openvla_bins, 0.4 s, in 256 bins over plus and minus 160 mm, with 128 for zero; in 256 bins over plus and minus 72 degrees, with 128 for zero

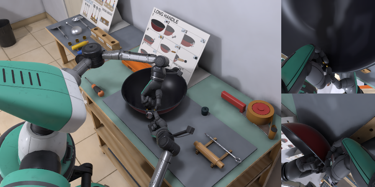R 60 83 1180, -41 -78 48, 19 44 88, 0, tips 18 36 107, 19 55 108, 6 45 63, -10 43 56, -22 41 51. L 60 80 1181, 0 91 -42, 45 -37 -81, 4, tips 18 -33 106, 18 -60 108, 6 -43 73, -10 -39 65, -21 -39 60. Base. Camera 952, -8 -73 -68

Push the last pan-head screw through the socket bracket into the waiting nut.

128 128 128 128 128 128 1 128 128 128 128 128 128 128 128 128 128 128 128 128 128 128 128 128 128 128 128 128 0 128 124 128 128 132 128 128 128 128 128 128 128 128 128 128 128 128 128
